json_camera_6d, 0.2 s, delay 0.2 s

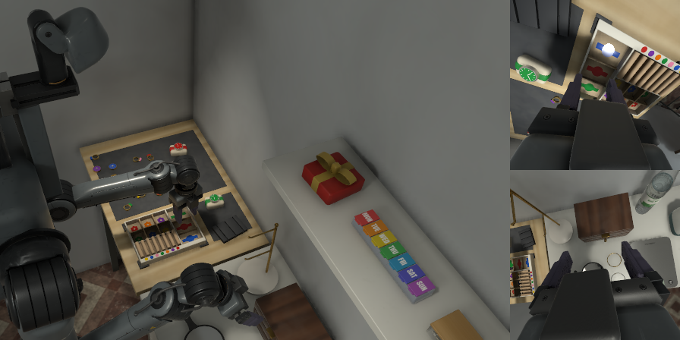R -21 312 1215, 44 39 81, 46 68 -57, 94. L -222 142 1646, -10 68 73, -75 43 -50, 47. Base. Camera 1382, 10 -68 -73
{"right": {"position": [-0.021, 0.312, 1.215], "rotation": [0.773, -0.623, -0.120, 0.460, 0.681, -0.570], "gripper": 0.094}, "left": {"position": [-0.222, 0.142, 1.646], "rotation": [0.650, 0.597, -0.469, -0.753, 0.425, -0.502], "gripper": 0.047}, "base": [0.000, 0.000, 0.000]}

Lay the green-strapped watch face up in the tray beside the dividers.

{"right": {"position": [-0.021, 0.312, 1.215], "rotation": [0.773, -0.623, -0.120, 0.460, 0.681, -0.570], "gripper": 0.094}, "left": {"position": [-0.191, 0.117, 1.669], "rotation": [0.965, 0.244, -0.100, -0.246, 0.694, -0.676], "gripper": 0.047}, "base": [0.000, 0.000, 0.000]}
